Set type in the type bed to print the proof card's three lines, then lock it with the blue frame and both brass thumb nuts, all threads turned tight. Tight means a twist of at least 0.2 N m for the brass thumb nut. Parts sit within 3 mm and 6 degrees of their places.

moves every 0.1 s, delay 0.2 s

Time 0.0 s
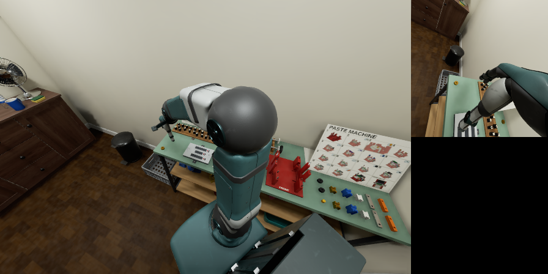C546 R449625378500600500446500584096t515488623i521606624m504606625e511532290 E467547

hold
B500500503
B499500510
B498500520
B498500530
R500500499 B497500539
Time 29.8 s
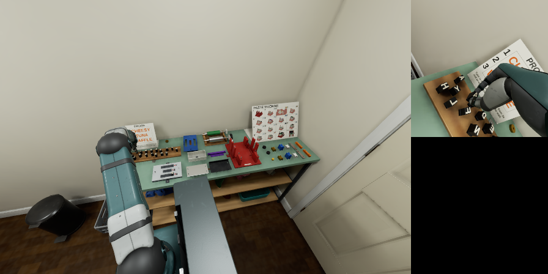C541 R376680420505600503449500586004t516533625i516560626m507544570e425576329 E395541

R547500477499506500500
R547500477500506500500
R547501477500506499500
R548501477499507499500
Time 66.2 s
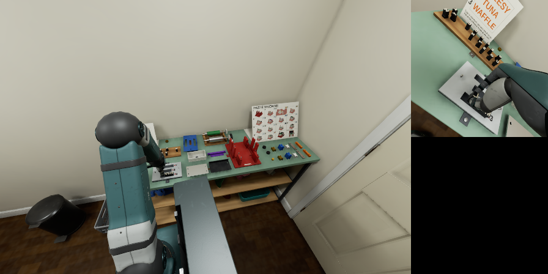C541 R429686378502599483481517597005t515532624i516560626m506544570e446553316 E395541

R500504500
R500502500
R500500501t500502500
R500500502
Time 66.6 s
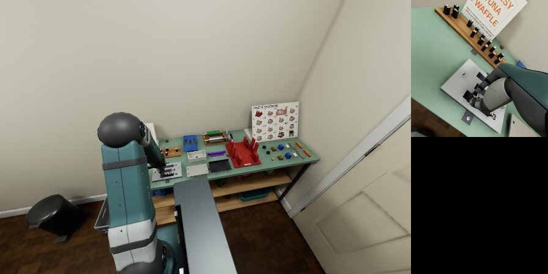C541 R429688377502598483481517597005t515532624i516560626m506544570e446554318 E395541

hold
R500501500504500501500
R500501497507500502500
R501501496509500502500
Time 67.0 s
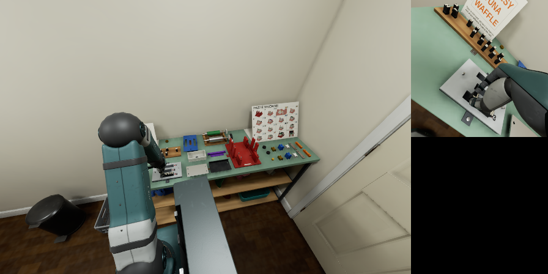C541 R429688378502599484481516597005t515531624i516559626m506544570e446554318 E395541

R501501496509500502500
R502502497507500501500
R503501498505500501500
R504501499503500500500
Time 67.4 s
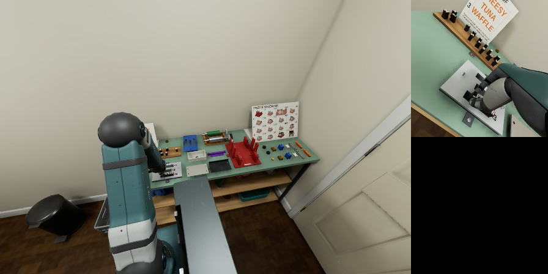C541 R429689377500600496481503598005t515531624i516559626m506544570e446554318 E395541

R503501500
R501502500
R500502500
Rt500501500i500499500
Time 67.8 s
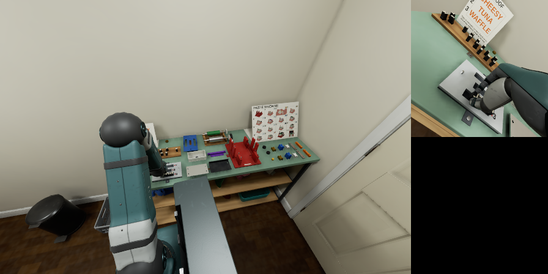C541 R431689377499600500481500598005t515531624i516559626m506544570e446554318 E395541

Rt500499500i500501500
Rt500497500i500503500
hold
hold
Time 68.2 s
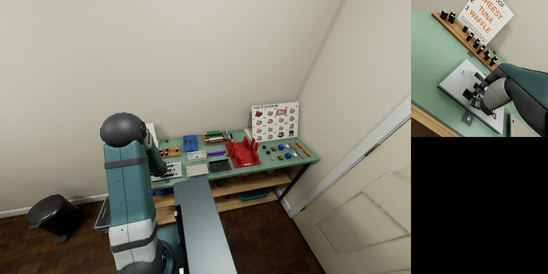C541 R431690377499600500481500598006t515530624i516560626m506544570e446555319 E395541

R500500499t500501500i499503500m500500502
hold
Ri500501500m500499503
Rm500500502
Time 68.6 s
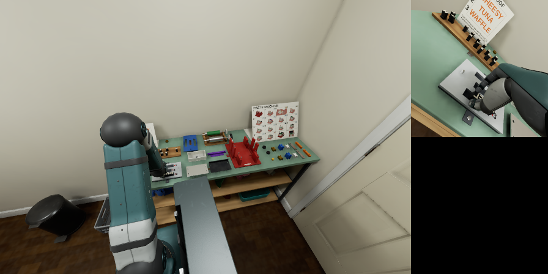C541 R431690377499600500481500598009t515529624i515564626m506544572e446555319 E395541

Rm500500502
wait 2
R499490501t500498500i500502500
R498480504
R493481519500500501500
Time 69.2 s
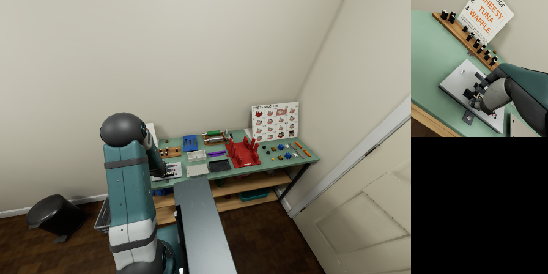C541 R430688377499600500481500598009t515530624i516564626m506544574e446554317 E395541

R488489535
R484495545499501501500
R483498547500501502500
R483499546
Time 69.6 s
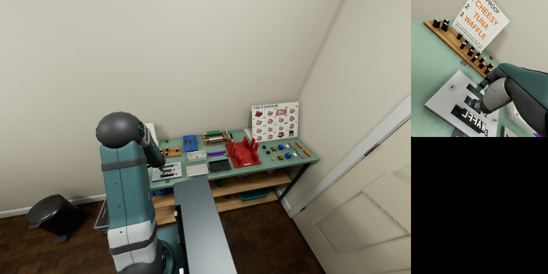C541 R426683390498600499482501598011t515528624i516565626m506544574e445554318 E395541

R483499546500501501500
R483500547500501502500
R484500546
R485499543501501501500
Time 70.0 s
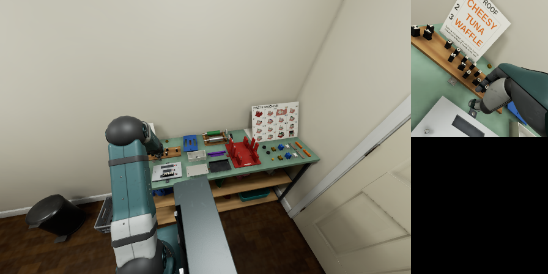C541 R418682411496600499483501599011t515528624i516565626m506544574e442564327 E395541

R486499538500501502500
R490500529
R494500519
R497500509
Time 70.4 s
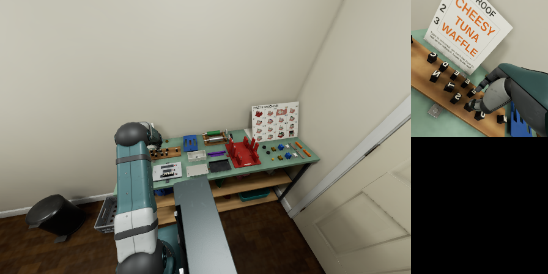C541 R413682427494600498484501599011t515528624i516565626m506544574e440574334 E395541

hold
R500500500
hold
R499500500
R493501502
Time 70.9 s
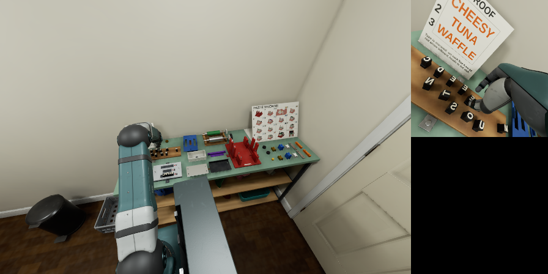C541 R412682430494600499484500599011t515528624i516565626m506544574e440576335 E395541

R487502504500498500500
R484504505
R484506504501498500500
R490508502
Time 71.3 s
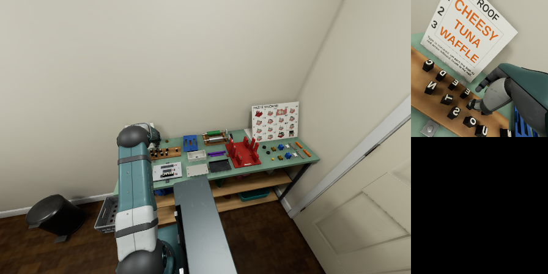C541 R407683431494600498482500598011t515528624i516565626m506544574e438578336 E395541

R496509501
R499510500500500500500
R500508500
R500505500
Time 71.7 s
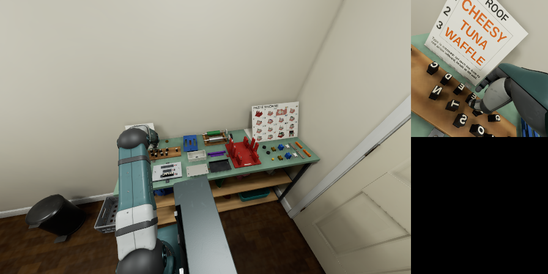C541 R404687432494600499481500598011t515528624i516565626m506544574e436582337 E395541

hold
hold
Rt500506500i500495500
hold
Ri500494500
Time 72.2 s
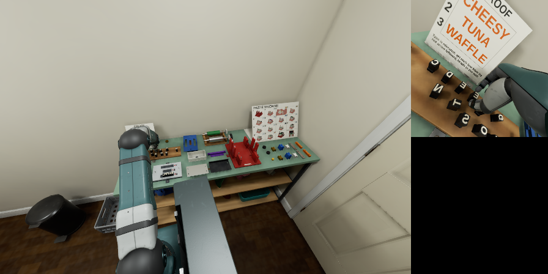C541 R404689432494600499481500598011t515528624i516565626m506544574e436582338 E395541

Rt500505500i500494500
Rt500503499i500496499
Rm500499498
Rm500499497
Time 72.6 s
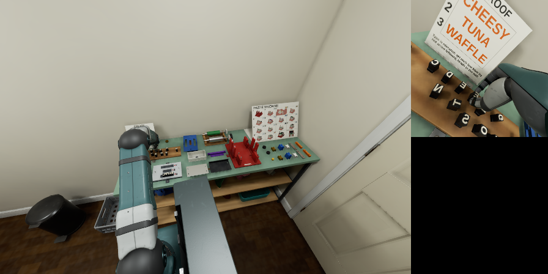C541 R404688432494600499481500598004t515533625i515560626m506544574e436582338 E395541

Rm500500497
hold
hold
R500490499
R501480497
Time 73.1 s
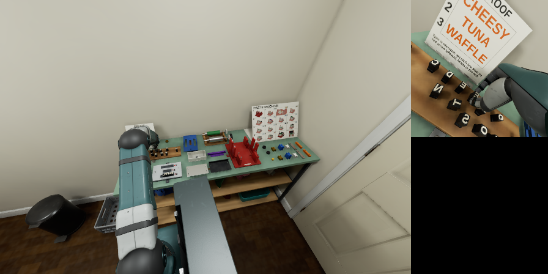C541 R404689432494600499481500598004t515532624i515560626m506544571e436582338 E395541

R506478486
R512482473
R516490464500501500500
R518497459
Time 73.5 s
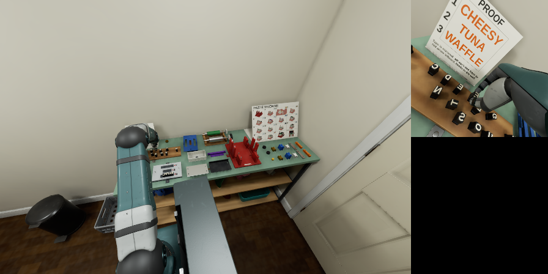C541 R406681428494600499481500598005t515532624i515560626m506544571e438573332 E395541

R518501457499501500500
R518501456499501500500
R519501456499501500500
R519501457499502500500
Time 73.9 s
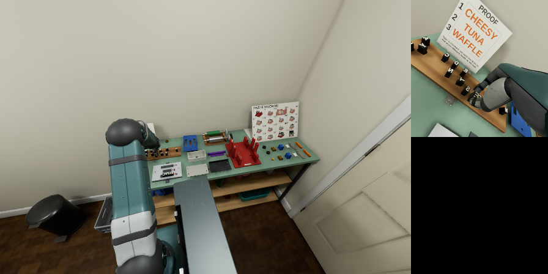C541 R414680409494600500482499598005t515532624i515560626m506544571e441561324 E395541

R517503460
R515505466
R511505475499501500500
R507504484
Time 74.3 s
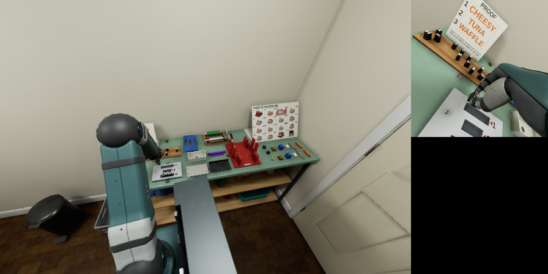C541 R421681391494600500485499599005t515532624i515560626m506544571e444554317 E395541

R504502492
hold
hold
hold
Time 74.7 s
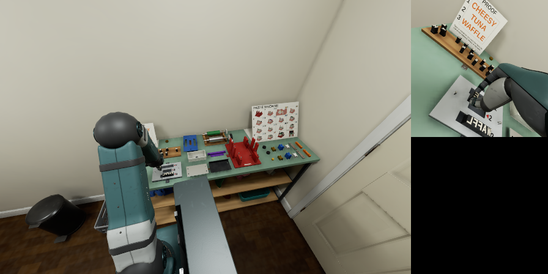C541 R424682385494600499486500599005t515532624i515560626m506544571e445553316 E395541

R500501495497499499500
R501503490494498497500
R502504487492497496500
R502505485491497496500
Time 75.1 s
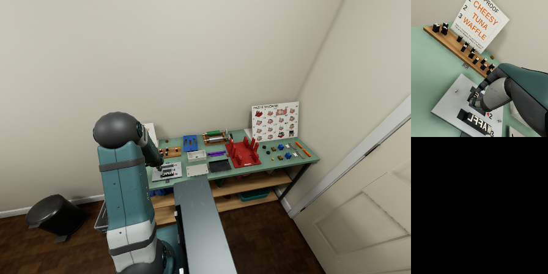C541 R425683383496600494484505599005t515532624i515560626m506544571e445552315 E395541

R502506487492498497500
R502507492494499498500
R503507497
R503506499
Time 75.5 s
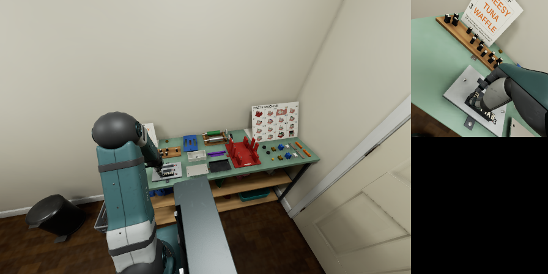C541 R426685377501599483481517597005t515532624i515560626m506544571e445552316 E395541

R502505499
R501504500
hold
R500501501
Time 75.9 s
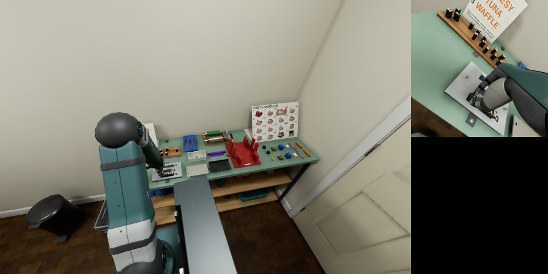C541 R427688377501598482482518597005t515532624i515560626m506544571e445554317 E395541

R500501501
R500500502501500500500
R500500500504500501500
R500501497507500502500
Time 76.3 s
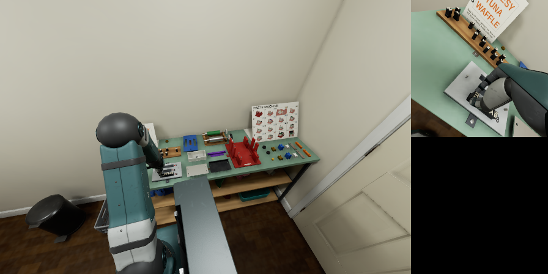C541 R427688377501599483481517597005t515532624i515560626m506544571e445554318 E395541

R500502496509500502500
R501502496509500502500
R501502497507500502500
R501502497505500501500
